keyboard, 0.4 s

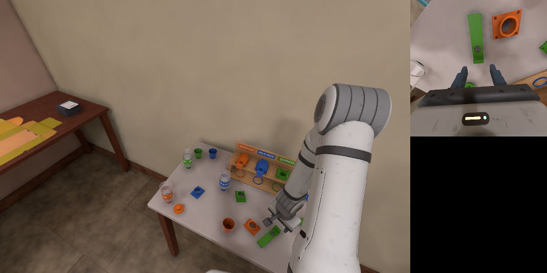R 313 782 356, 14 99 9, -56 0 83, 52. Base. Camera 856, 0 65 76, 100 0 0

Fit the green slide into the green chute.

> d1 f42
